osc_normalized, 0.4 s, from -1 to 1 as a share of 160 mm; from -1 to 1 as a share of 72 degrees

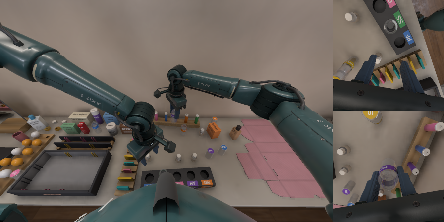R 529 -42 1018, 1 0 -100, 91 42 1, 34. L 316 63 1001, 1 0 -100, -75 66 -1, 48. Base. Head 0 41. Camera 113 0 1404, 75 0 -66, 0 -100 0

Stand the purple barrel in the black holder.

[-0.474, -0.133, 0.167, -0.004, -0.001, 0.206, 0.45, 0.326, 0.522, 0.019, 0.003, 0.006, 0.000, 0.12, 0.000, 0.000, 0.000, 0.000, 0.000]
